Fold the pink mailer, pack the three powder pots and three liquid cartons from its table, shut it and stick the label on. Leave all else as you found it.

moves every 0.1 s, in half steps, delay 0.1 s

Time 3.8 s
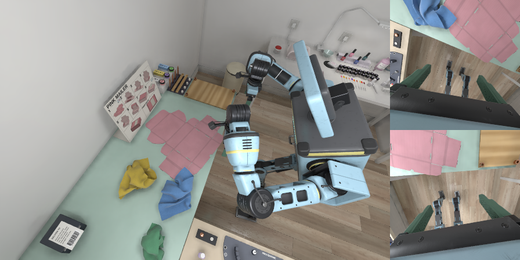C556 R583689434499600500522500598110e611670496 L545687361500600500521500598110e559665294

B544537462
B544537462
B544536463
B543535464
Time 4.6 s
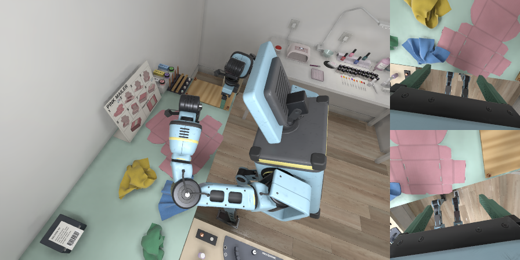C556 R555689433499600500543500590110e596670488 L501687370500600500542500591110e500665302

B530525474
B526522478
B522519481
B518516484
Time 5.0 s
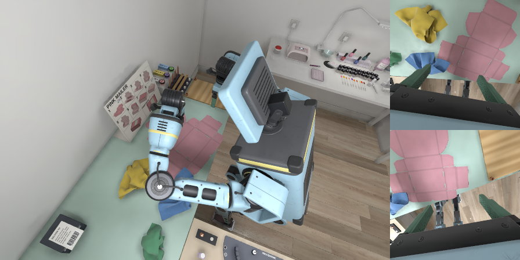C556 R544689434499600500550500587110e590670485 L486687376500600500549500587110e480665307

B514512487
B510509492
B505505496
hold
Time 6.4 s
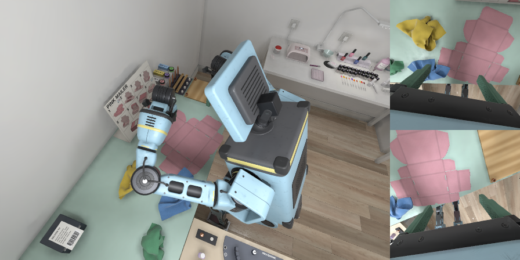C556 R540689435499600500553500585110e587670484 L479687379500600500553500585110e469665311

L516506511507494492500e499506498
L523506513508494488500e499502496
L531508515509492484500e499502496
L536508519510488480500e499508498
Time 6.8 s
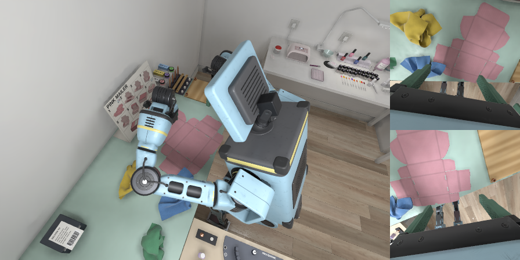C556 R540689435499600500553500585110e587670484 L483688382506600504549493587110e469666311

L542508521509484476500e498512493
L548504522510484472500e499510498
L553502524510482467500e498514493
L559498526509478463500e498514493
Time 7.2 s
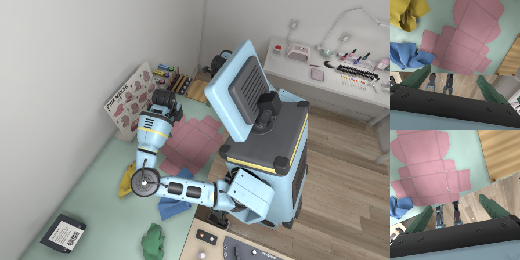C556 R540689435499600500553500585110e587669484 L492689386522597513537479590110e469667310

L563490527508474459500e498510491
L567486526505472454500e498514491
L567478526503470449500e498520493
L567470526498468443500e498522493
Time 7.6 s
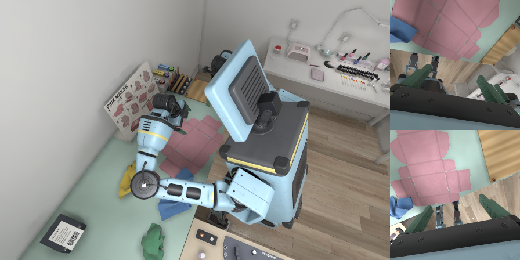C556 R540689435499600500553500585110e587669484 L505688393546585525511466593110e469670308

L565462525493466440500e498518491
L561452526490466435500e499516489
L555446526485464429500e499520489
L542440527480464425500e499524489
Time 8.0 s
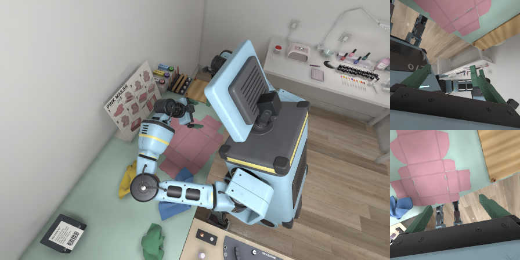C556 R540689435499600500553500585110e587669484 L520680399571559538473473592110e468674307

L531436528475464422500e500524487
L518432530470464418500e500522487
L504434530465466415500e500524485
L488440534460468409500e501526488
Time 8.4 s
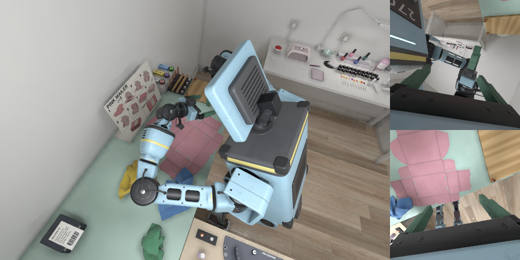C556 R540689435499600500553500585110e587670484 L527666405582522553444515581110e468678304

L473446536459470407500e501524488
L458458538455472405500
L447468539453474405500
L441478539453476405500
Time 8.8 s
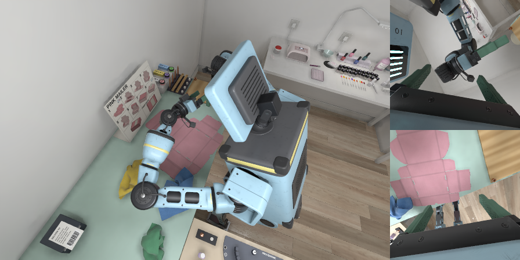C556 R540689435499600500553500585110e587670484 L521654413569486571459573555110e468683302

L435492537453476405500
L432508534454476407500
L428526531454478407500
L433542528454478407500
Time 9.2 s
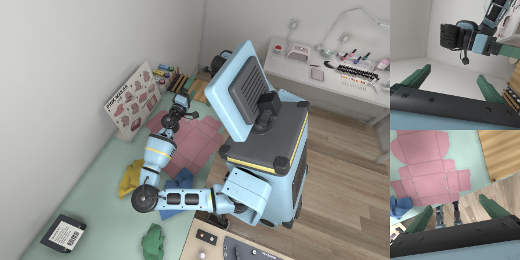C556 R540689435499600500553500585110e587670484 L507652421539474588517596521110e469686300

L447554524455478412500e501506498
L468562524455480418500e499492510
L486564525457480427500e498480522
L500570521457478435500e498472529
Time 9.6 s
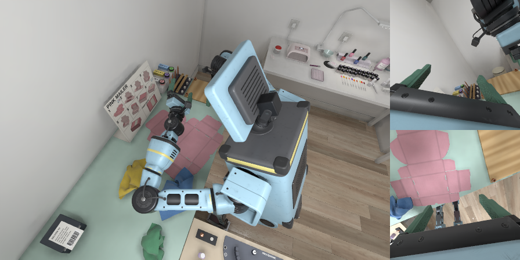C556 R540689435499600500553500585110e587670484 L496663426509489599574567501110e469687300

L507570512459476442500e498466529
L507572504459474446500e499466531
L504574495460470451500e500466529
L503572484462468458500e501466525
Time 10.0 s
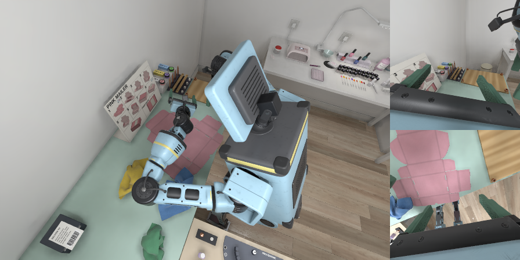C556 R540689435499600500553500585110e587670484 L496679429493518598596527502110e469681306

L502568478465466463500e501468523
L500566471468464468500e503468524
L497558466470464475500e504468522
L495554461473466479500e503472518
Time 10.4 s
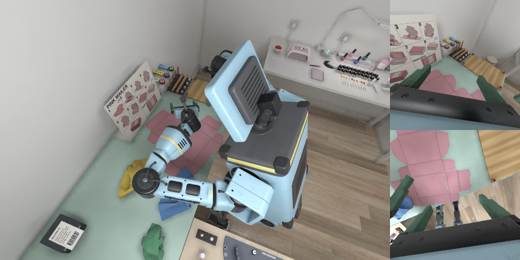C556 R540689435499600500553500585110e587669484 L497694424479546586597500524110e469675311

L495546459474466482500e503474518
L493540458477466485500e505474518
L493532458480468490500e504478516
L493528460483470493500e504480514
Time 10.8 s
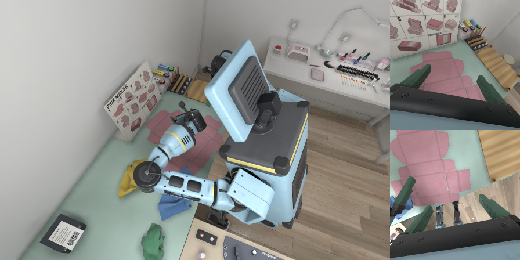C556 R540689435499600500553500585110e587669484 L496704415466564569587493549110e470669315

L492524462485474495500e506482514
L491516466488476499500e505482512
L493516469488480499500e505490512
L495508476492484500500e505488510
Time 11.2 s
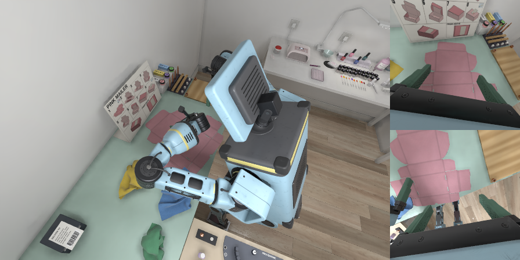C556 R540689435499600500553500585110e587670484 L494710407456573553575496567110e471666318

L495506482494488500500e504490507
L496506486496490501500e499494502
L498504491
hold
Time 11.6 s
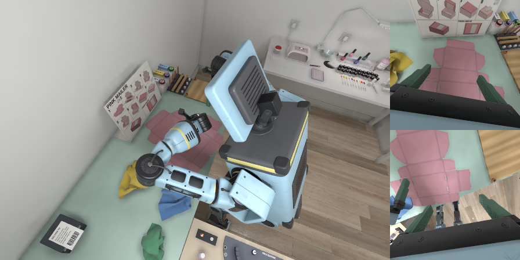C556 R540689435499600500553500585110e587670484 L493711402451575544567500574110e471664319

L500500500
hold
hold
R459534517498470499500e502496501 L537526482498500499460
R420568533496440499500e495488496 L573552465498500499460
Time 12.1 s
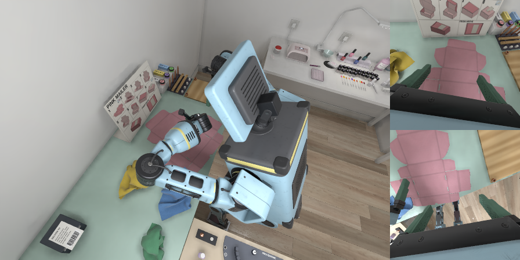C556 R539689435499600500551501586110e587670484 L494712402451575544567500575109e471663319

R404582543496430499500e489486495 L587564459500500500460
R404582543496428501500e470502487 L585564460501498498460
R404582543496428501500e454524480 L573568465501498498460
R402582542496428501500 L553574474500500500460
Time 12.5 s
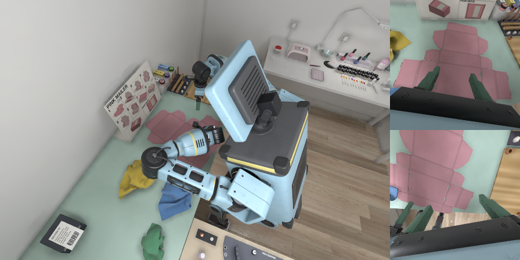C556 R518707444501600497501503600110e584668482 L513725393451576544566500575070e473671329

R402584542496428501500 L531578486498500499460
R405584541496430501500 L512572495498500499460
R414586537496436501500 L502546499500500500463
R429590529498444501500 L501522498
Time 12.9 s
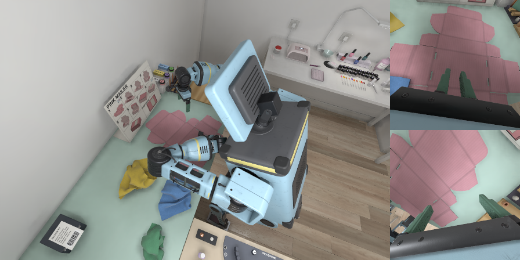C556 R497724454505600494451507587110e571677475 L518741391451576543566500575016e477683336

R455594518499466504500 Le499496502
R481588507499486502500
R495558503
R498524499501498502500
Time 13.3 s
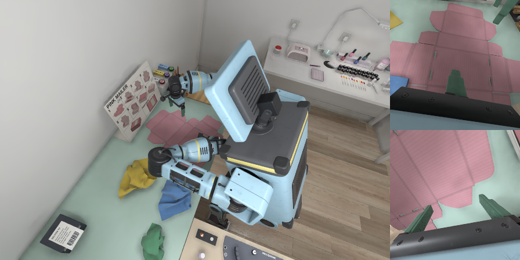C556 R489743457506600494433508574110e562686468 L518743391451576543566500575000e477684336

R500508500
hold
R500500500
hold
R500502500 L500504500
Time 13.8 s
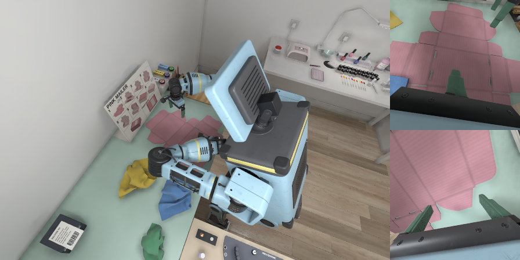C556 R489745457505600495433507574110e563688467 L518742391451576543566500575000e477683336

R503518503 L503526497
R507538506 L506548495
R507546506 L508558494
R503544503 L508554494e509532505
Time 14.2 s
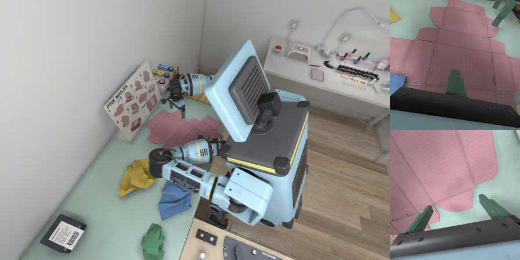C556 R490749458504600495433507574110e563690468 L519748390451576543566500575000e477687336

R500536500 L505546497e507524504
R501530498 L502536499e504518501
R500516500 L500520500
R500508500
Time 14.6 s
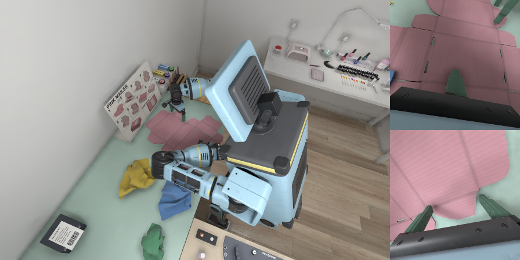C556 R490756458505600495433507574110e563693467 L520757389451575544566500575000e479693337

hold
hold
R507504492 L501516498
R511502484 L501520498
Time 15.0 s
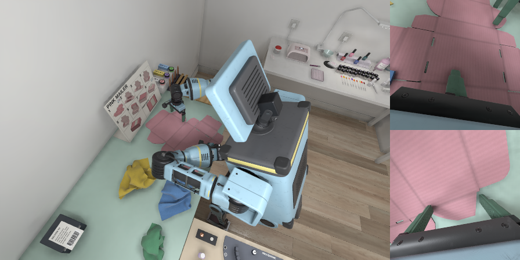C556 R490757458504600496433505574110e564694467 L520757389450575544566500575000e479693338

R510500486
R505500489496498499500
R503494490490498505500 L499520498
R503486490481498515500
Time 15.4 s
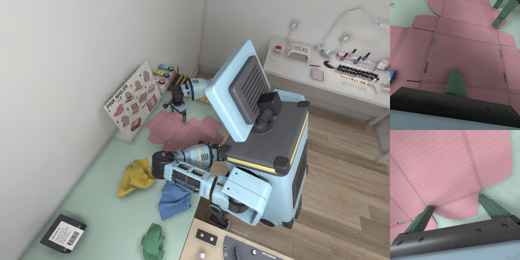C556 R491757457503600496433505574110e565694468 L520757389450574544566500575000e479694338

R503482490475498522500
R503478490474500524500
R500472485479512521500
R495464480483524516500
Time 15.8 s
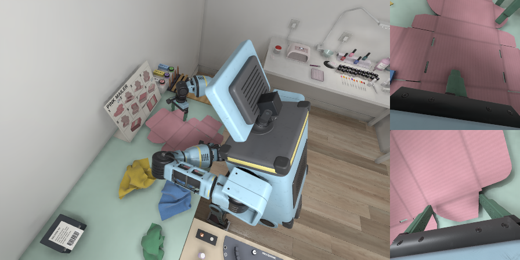C556 R492753457488598482433505574110e574696474 L520757389450574545567500575000e479694337

R496456478488528511500e526488518
R500448479491526508500e522478519
R508438479491514508500
R519434478491500510500
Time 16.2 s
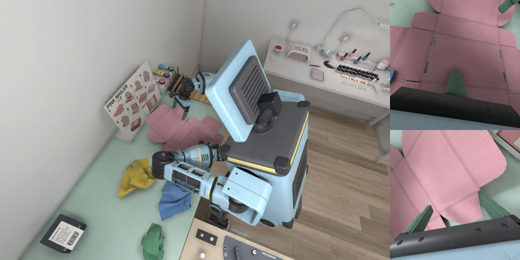C556 R491744454474594479448505585110e581694479 L520757389450574545566500575000e479694337

R532428476491492510500
R541426473491486508500
R551426467494482505500
R559430461495482503500
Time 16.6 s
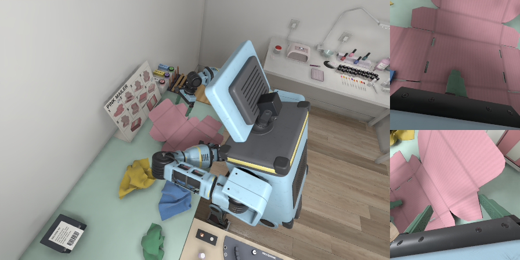C556 R497729449468591473445506583110e588690483 L520757389450574545566500575000e479694337

R567438455498484501500
R572448452498484499500e541474516
R573462449498486499500
R572476446498490499500
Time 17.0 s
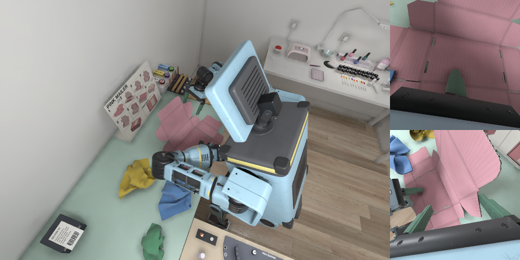C556 R512715440470590468435506576110e597685487 L520757389450574545566500575000e479694337

R576494445498490499500
R578514446499490498500
R572540448
R558560450498498499500
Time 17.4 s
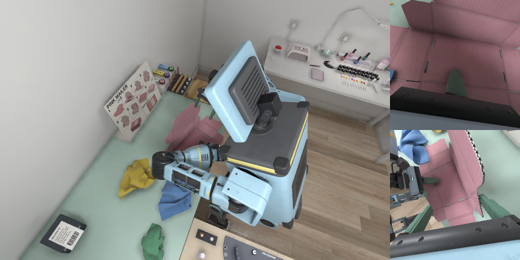C556 R529714428472590466430505571110e605684489 L520757389450574545566500575000e479694337

R543572460e526526497
R529576473e523524499
R515570484e514528496
R505560489
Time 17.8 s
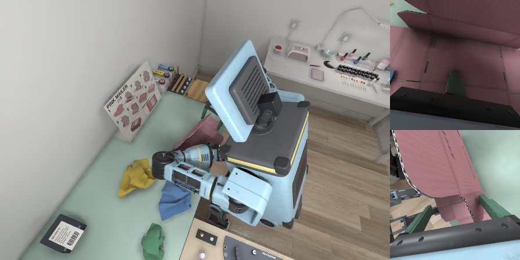C556 R539728420473590465429506570110e611690489 L520757389450574545566500575000e479694337

R500544494
R499528498
R501514498
R498502501500502500500
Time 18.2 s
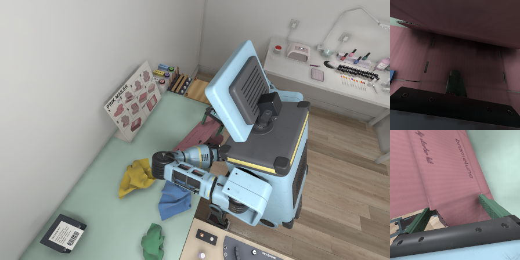C556 R540738418473590465429506570110e612695488 L520757389450574545566500575000e479694337

R483484509498514499500
R467468521499526498500
R459462540501532496500
R458466557503532497500
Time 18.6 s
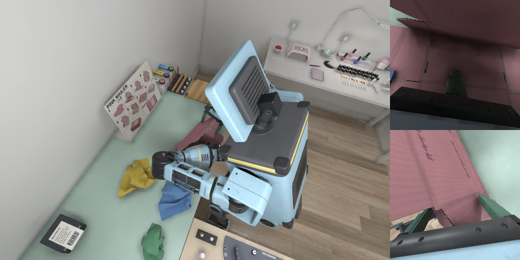C556 R537735420470590468436506577110e611694488 L520757389450574545566500575000e479694337

R468478574504532495500
R482492582504532493500
R498500579503534490500
R507502569503534490500
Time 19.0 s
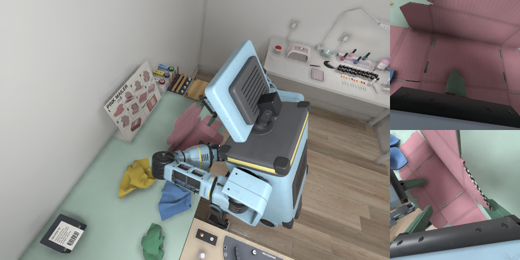C556 R530730435467592478457506590110e612690489 L520757389450574545566500575000e479694337

R507502542504522495500
R502502515
hold
hold
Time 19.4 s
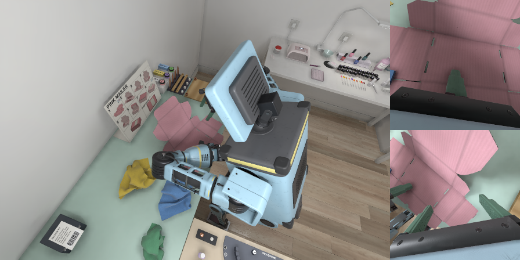C556 R532730444467593485473506596110e616689489 L520757389450574545566500575000e479694337

hold
hold
R498502501
hold
R498502501
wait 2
R528510496502486492500e512490501 L498496499495500494500
R557520490506474485500 L497476503495502490500
